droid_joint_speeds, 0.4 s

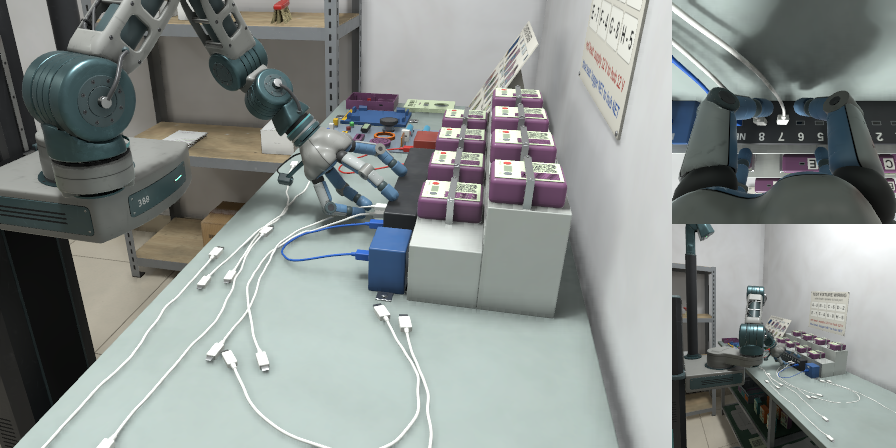R joints 46 -114 38 122 40 -2 13, 526 162 850, 71 3 -70, 47 73 50, 95, tips 0 -32 153, 31 0 157, 0 83 157, -87 0 158. Torso joints 575. Base. Camera 743 -795 1276, -26 86 -44, 96 28 -1

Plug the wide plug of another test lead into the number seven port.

[0.00, 0.00, 0.00, 0.00, 0.00, 0.00, 0.00, 0.47, 0.000, 0.025, 0.010, -0.019, 0.000, 0.005, 0.000, 0.000, 0.000, 0.000, 0.000, 0.000, 0.000, 0.000, 0.000, 0.000]
